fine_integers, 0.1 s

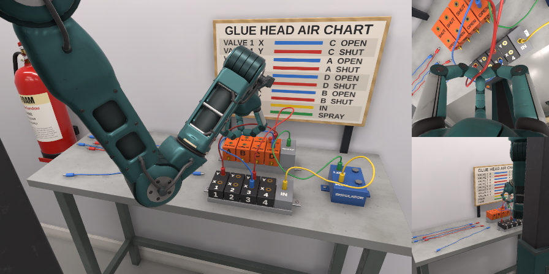R 435 -160 181, 24 2 -97, -88 -42 -22, 6, tips 0 -12 135, 9 5 135, -9 5 135. Base. Camera -189 -326 534, 80 35 -48, 37 -93 -5
43466,-15956,18129,-25118,16099,-2898,594,0,-1241,13546,914,528,13534,-940,543,13524,0,0,0

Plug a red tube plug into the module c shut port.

43470,-15865,18223,-25117,16099,-2898,265,0,-1061,13556,820,489,13547,-844,503,13536,-2,0,0
